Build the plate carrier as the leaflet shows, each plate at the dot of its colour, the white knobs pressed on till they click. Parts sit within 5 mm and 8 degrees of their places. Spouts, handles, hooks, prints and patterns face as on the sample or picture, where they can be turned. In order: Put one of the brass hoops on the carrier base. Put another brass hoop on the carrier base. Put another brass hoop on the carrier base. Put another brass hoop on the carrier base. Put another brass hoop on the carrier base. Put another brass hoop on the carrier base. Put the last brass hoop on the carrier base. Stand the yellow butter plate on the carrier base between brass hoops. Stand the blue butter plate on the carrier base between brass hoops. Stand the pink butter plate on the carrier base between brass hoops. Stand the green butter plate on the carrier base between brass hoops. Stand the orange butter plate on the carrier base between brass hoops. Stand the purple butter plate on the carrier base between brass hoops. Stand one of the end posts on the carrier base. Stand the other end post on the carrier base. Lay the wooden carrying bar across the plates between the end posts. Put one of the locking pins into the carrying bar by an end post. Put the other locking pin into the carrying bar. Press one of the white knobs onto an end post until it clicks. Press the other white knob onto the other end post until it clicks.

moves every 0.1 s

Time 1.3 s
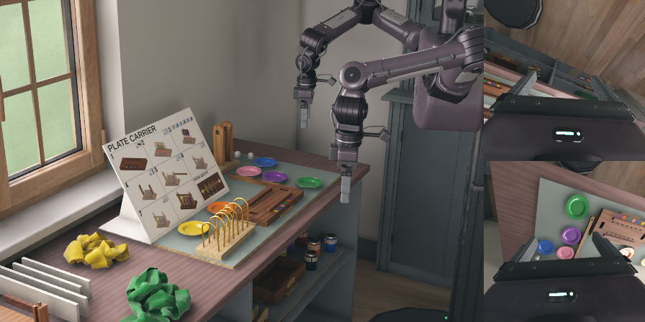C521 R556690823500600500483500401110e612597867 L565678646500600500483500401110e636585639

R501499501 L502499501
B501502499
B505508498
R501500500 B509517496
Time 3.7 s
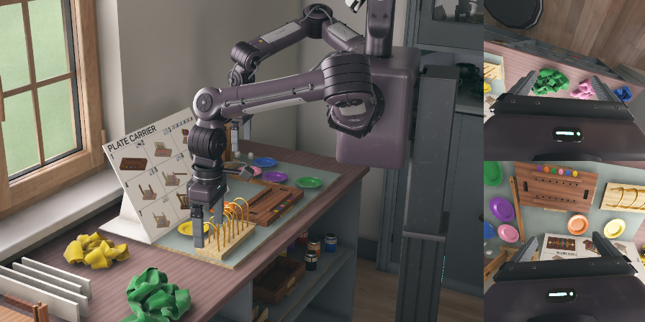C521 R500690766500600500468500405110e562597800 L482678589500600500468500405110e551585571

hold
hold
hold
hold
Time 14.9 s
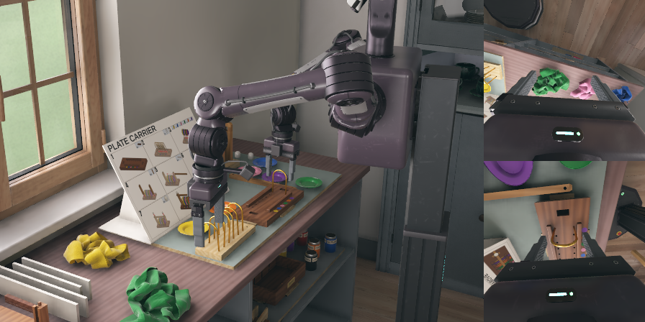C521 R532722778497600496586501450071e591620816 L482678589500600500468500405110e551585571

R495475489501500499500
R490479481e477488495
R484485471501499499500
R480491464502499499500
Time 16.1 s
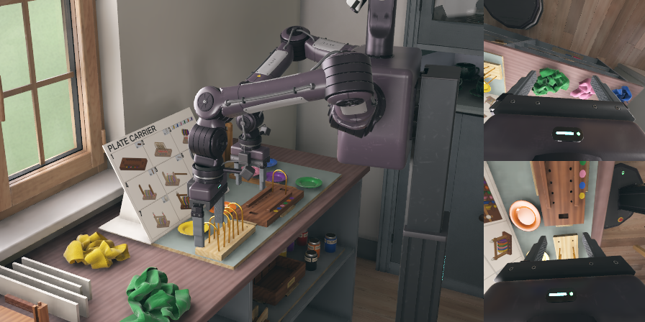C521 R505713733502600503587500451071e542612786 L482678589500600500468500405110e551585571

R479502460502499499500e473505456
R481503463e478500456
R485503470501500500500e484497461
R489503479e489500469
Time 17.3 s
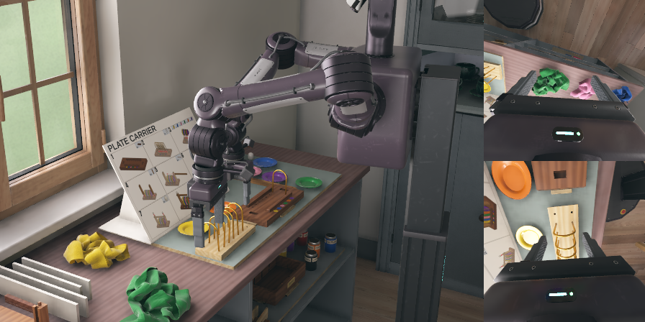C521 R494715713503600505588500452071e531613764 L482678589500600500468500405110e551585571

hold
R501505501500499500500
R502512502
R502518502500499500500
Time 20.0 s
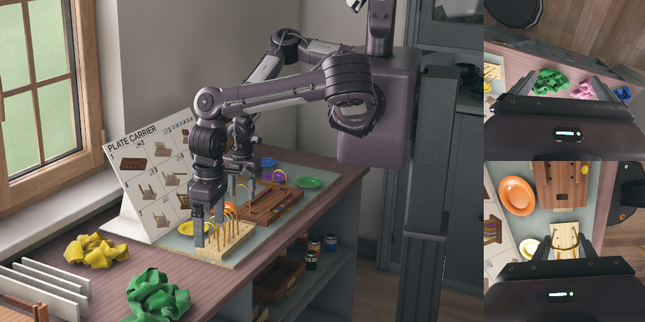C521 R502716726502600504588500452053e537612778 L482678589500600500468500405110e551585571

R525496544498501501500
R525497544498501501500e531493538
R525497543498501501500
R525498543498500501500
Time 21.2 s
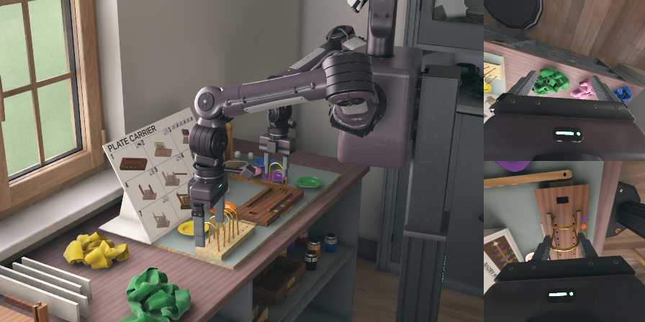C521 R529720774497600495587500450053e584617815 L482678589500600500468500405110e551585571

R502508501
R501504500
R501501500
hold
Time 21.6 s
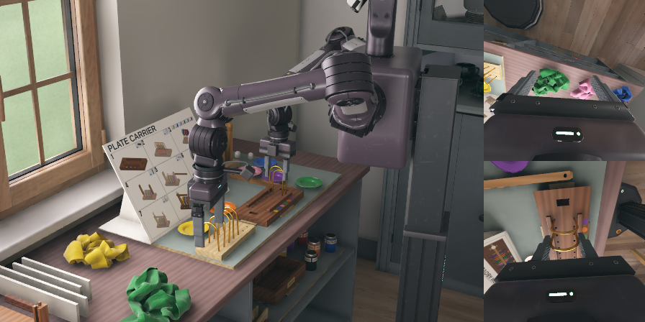C521 R529722774497600495587500450053e584618815 L482678589500600500468500405110e551585571

hold
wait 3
R502501499
R502502498
R502503499
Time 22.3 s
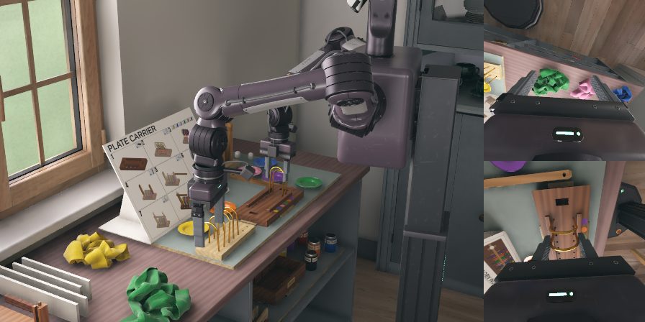C521 R529723773497600495587500450053e584618815 L482678589500600500468500405110e551585571

R502502501
R501502500
R500502499
R500503500
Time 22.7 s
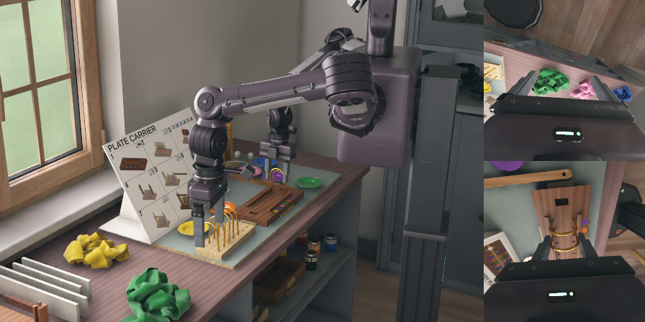C521 R529724773497600496587500450053e583618814 L482678589500600500468500405110e551585571

R501506500
R501509500
R501510500
R501510500e500510501
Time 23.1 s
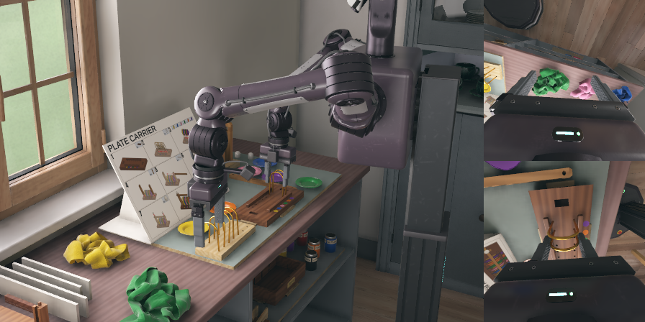C521 R529727773498600496587500450053e582620814 L482678589500600500468500405110e551585571

R501508500e501510501
R502508501
hold
hold
hold
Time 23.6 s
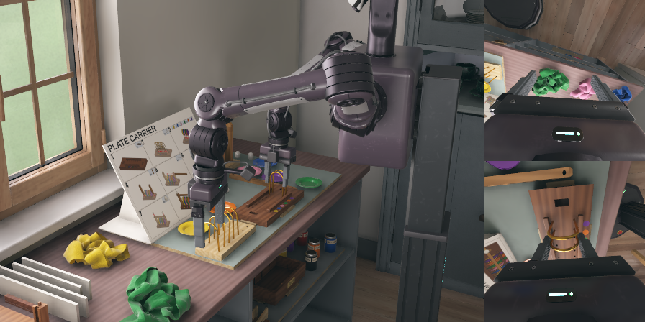C521 R529727773497600496587500450053e583622814 L482678589500600500468500405110e550585571

R502504501
R502501501499500500518
R502500501
hold
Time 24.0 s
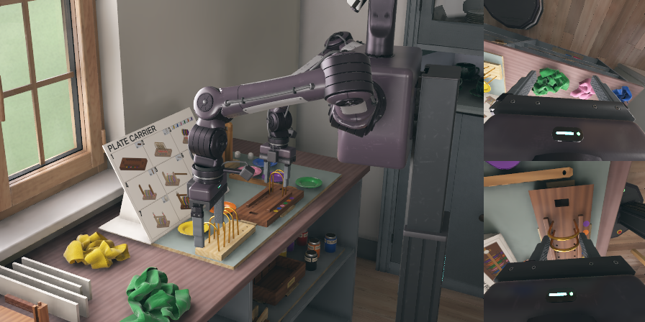C521 R529727773497600495587500450066e584622815 L482678589500600500468500405110e551585571

hold
R501498500
R501493500
R501487500
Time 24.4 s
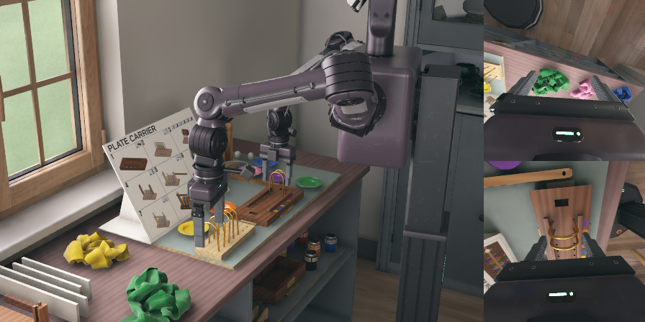C521 R529725774497600495587500450071e584621815 L482678589500600500468500405110e551585571

R500480499
R499475496
R494476488
R489479479500500501500
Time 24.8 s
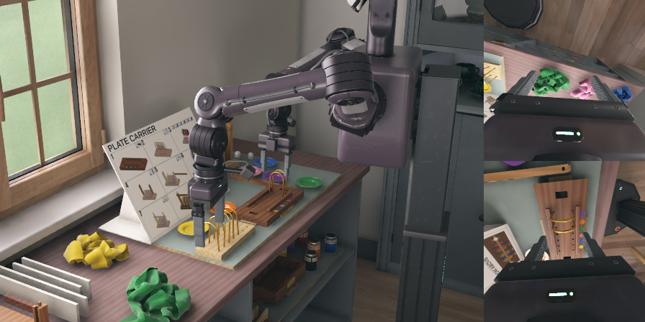C521 R527715770497600495587500450071e584618815 L482678589500600500468500405110e551585571

R484485469499500501500
R480492461e460493485
R477497457499499500500
R476499456499499501500
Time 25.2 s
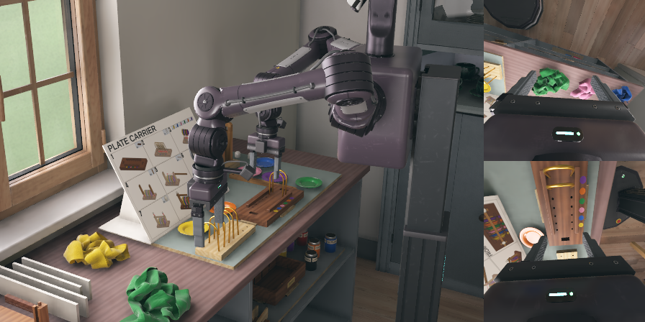C521 R517712752496600493587500451071e568616809 L482678589500600500468500405110e551585571

R477500456498500501500
R478500456498500501500
R477500457498499501500e464502470
R477500457e465502466
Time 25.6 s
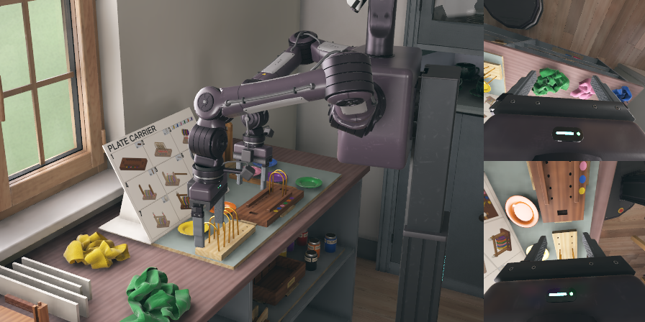C521 R506713733496600491587500451071e551618797 L482678589500600500468500405110e551585571

R476499456499500501500e468502466
R477499456498500501500
R478501458498499502500
R480503461
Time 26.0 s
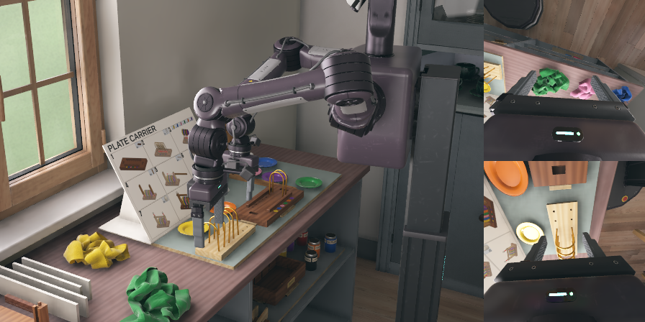C521 R495713713494599489588500452071e538619781 L482678589500600500468500405110e551585571

R484504469
R489504478499500501500
R494502489
hold
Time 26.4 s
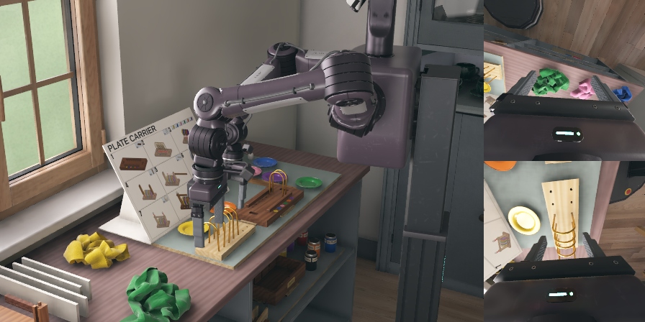C521 R490715705494599488588500452071e533622772 L482678589500600500468500405110e551585571

hold
hold
hold
hold
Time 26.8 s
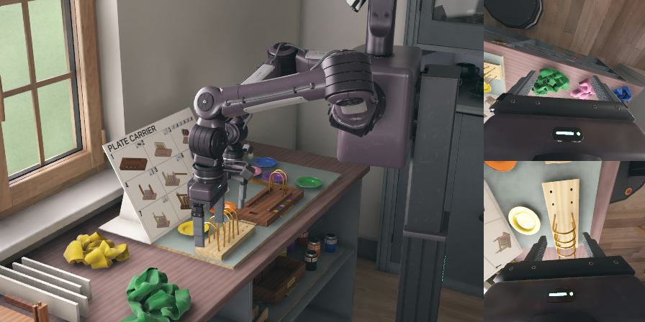C521 R490715705493599488588500452071e533622772 L482678589500600500468500405110e551585571

hold
hold
R502505501
R502512502499499500500
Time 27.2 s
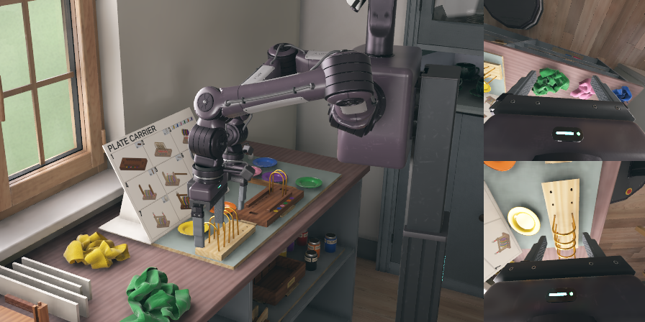C521 R490716705493599488588500452071e533622772 L482678589500600500468500405110e551585571

R503519503
R503523504e499510497
R503521503
R502516503
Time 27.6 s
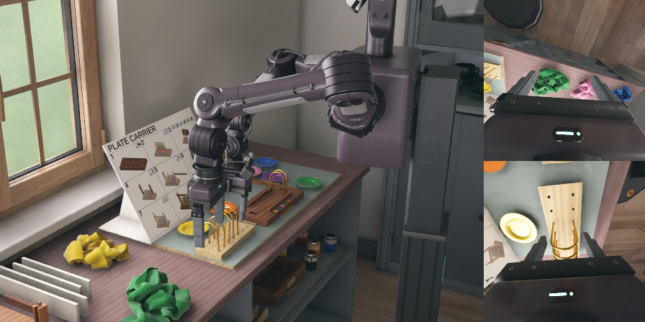C521 R491726706494599487588500453071e533627772 L482678589500600500468500405110e551585571

R502509502
hold
hold
R501499501500500500473
hold
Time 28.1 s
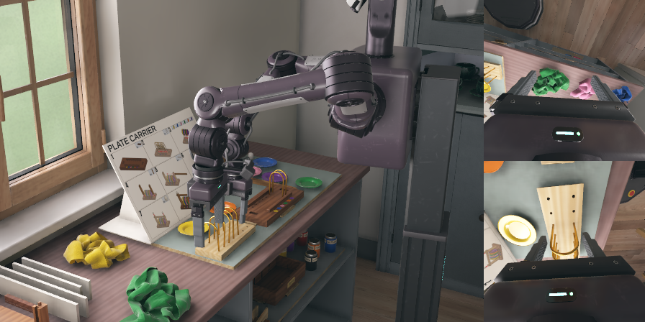C521 R491727707494599487588500453071e533628772 L482678589500600500468500405110e551585571

hold
hold
hold
hold
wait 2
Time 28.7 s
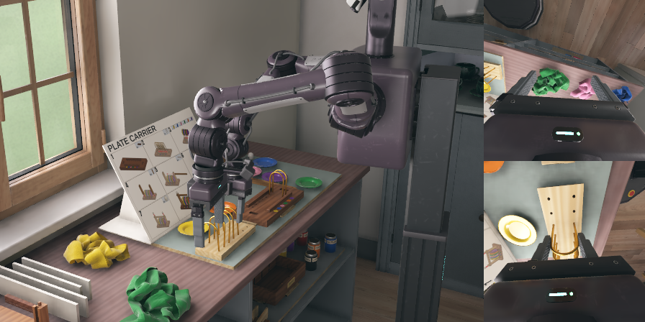C521 R491727707494599487588500453053e533628772 L482678589500600500468500405110e551585571

R501494500
R501488499
R501484500
R502481502
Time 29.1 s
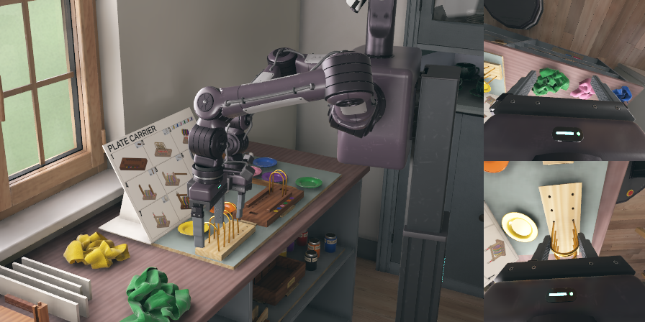C521 R491722706494599488588500453053e533626772 L482678589500600500468500405110e551585571

R506482510499500501500
R512486519498500501500
R517490531497501501500e519492534
R522494539497501502500e526492540
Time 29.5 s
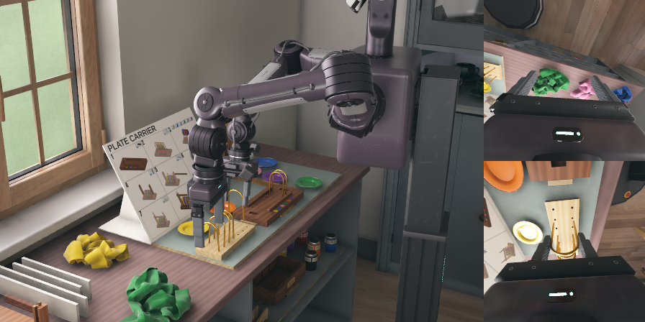C521 R496717716491598484588500452053e539622783 L482678589500600500468500405110e551585571

R525496543497500502500
R525497544497500501500
R525497545497501501500
R526497545497501502500
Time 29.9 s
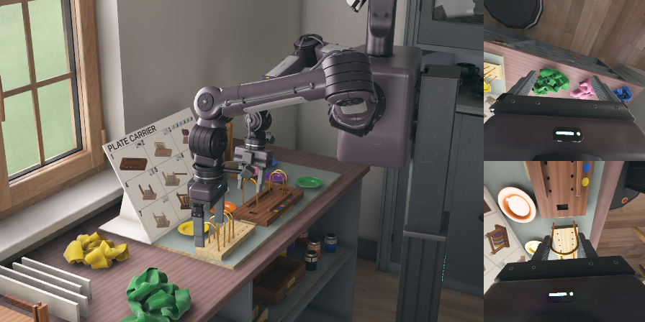C521 R507715736489597480587500451053e556621801 L482678589500600500468500405110e551585571

R526498544497501502500
R526498545497501501500e550496525
R525499545497500501500
R524500543497500502500
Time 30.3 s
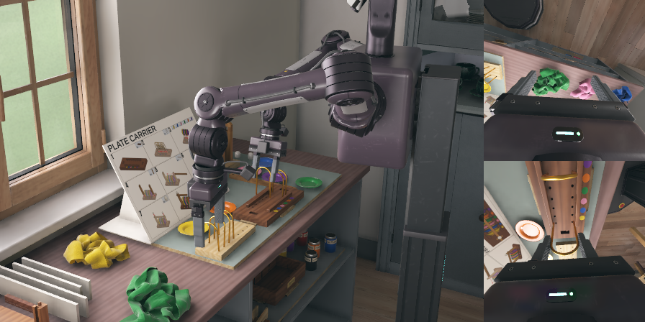C521 R519715756486596476587500451053e580620814 L482678589500600500468500405110e551585571

R522504538497501501500
R518508532498501501500
R513512522
R508513512499500500500
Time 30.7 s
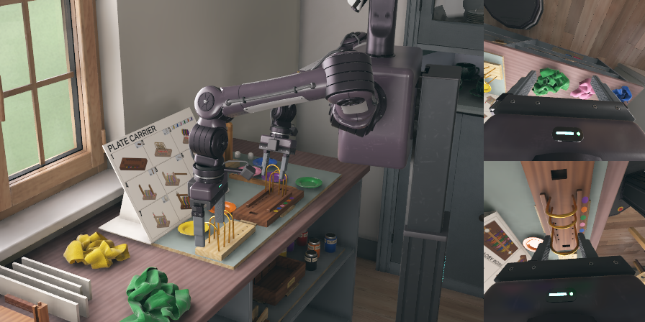C521 R526719768484595473587500450053e597622817 L482678589500600500468500405110e551585571

R503512505
R501509502
R501504500
hold
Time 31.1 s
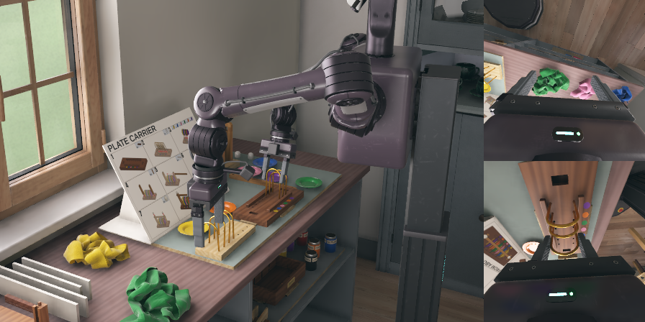C521 R526722768485595472587500450053e597623817 L482678589500600500468500405110e551585571

hold
hold
hold
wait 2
R501501500
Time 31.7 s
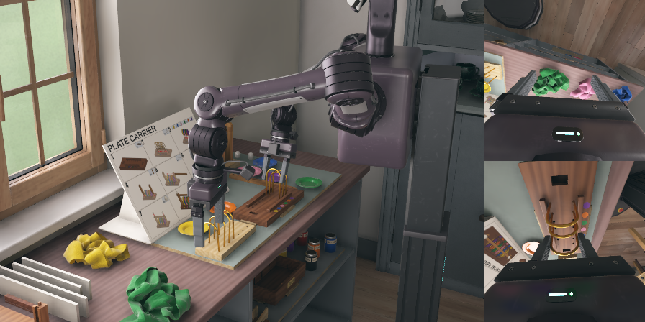C521 R526722768485595472587500450053e597623817 L482678589500600500468500405110e551585571

R501502500501501501500
R501502500
R502502501501500500500
R501502500
